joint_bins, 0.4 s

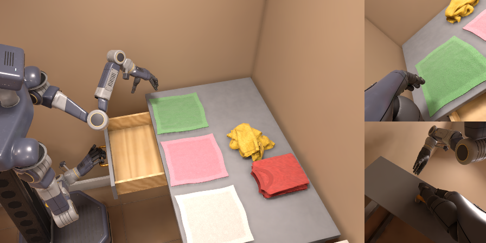R joints 29 9 -132 64 -98 -90 122, 304 95 688, 88 27 -40, 37 13 92, 0, tips 64 95 80, 23 80 105, 4 84 111, -13 79 106, -32 68 91. L joints -27 72 55 94 -40 -99 -43, 566 259 962, 0 0 -100, -100 1 0, 96, tips 15 12 123, 21 -106 124, 4 -106 125, -13 -107 122, -28 -104 102. Torso joints 481. Base. Camera 418 -1110 2180, 17 66 -73, 97 -24 0

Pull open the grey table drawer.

109 127 131 127 136 115 124 0 128 128 128 128 128 128 128 128 128 128 128 128 128 128 128 128 128 128 128 128 128 128 255 128 128 128 128 128 128 128 128 128 128 128 128 128 128 128 128 128 128 128
